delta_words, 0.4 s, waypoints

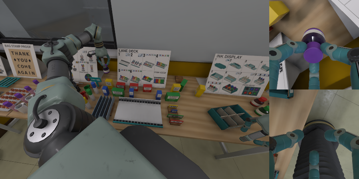R 486 419 112, 0 100 0, -23 0 -97, 40, tips 0 -28 147, 24 14 146, -24 14 147. L -247 408 652, 0 100 1, -96 0 28, 26, tips 0 20 146, 19 -11 146, -18 -10 146. Base. Head 39 47. Camera 1408, 0 73 68, 100 0 0

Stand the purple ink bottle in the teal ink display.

R right 0 open 1t500500500i500500500m500500500 L right 63 up 49 near 60 cw 27 close 15t500486494i481511490m519510490 B500500500 E499500
